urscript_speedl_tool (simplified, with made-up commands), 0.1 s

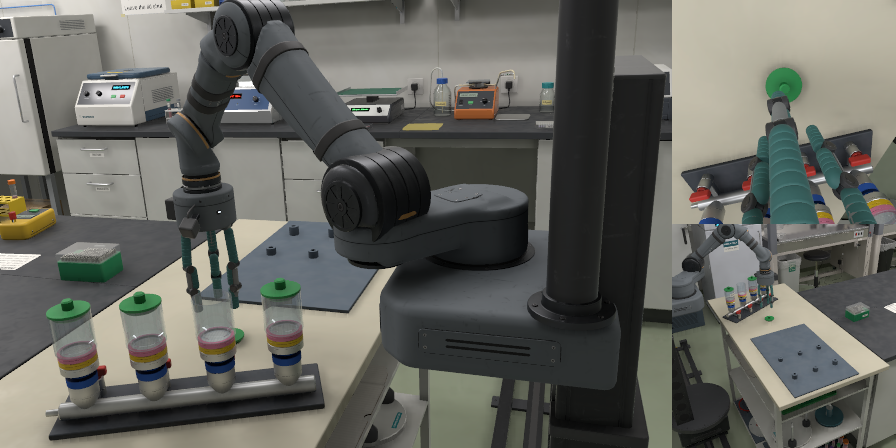R -238 467 1048, 0 100 -1, 80 0 60, 56. Base. Camera 564, -2 31 95, 100 6 0

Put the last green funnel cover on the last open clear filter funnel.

speedl(in_tool([0.029, 0.043, 0.121, 0.00, 0.00, 0.00]), a=5)
rq_move(144)
set_base([0.000, 0.000, 0.00])
